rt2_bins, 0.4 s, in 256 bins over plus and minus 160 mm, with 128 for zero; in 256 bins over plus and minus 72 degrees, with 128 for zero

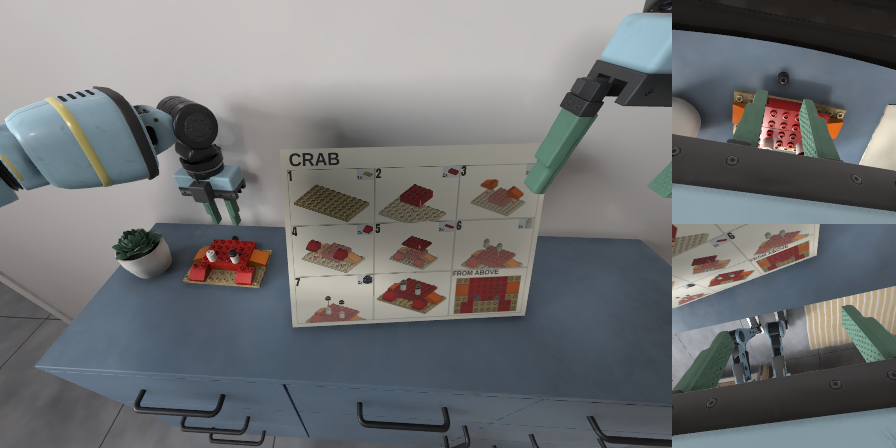R 458 -242 306, 0 0 -100, 0 -100 0, 110. L 640 263 74, 0 0 -100, -7 -100 0, 34. Base. Camera 243 4 438, 73 4 -68, 5 -100 0

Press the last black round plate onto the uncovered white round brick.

0 128 128 128 128 128 128 0 131 129 120 128 128 128 177 128 128 128
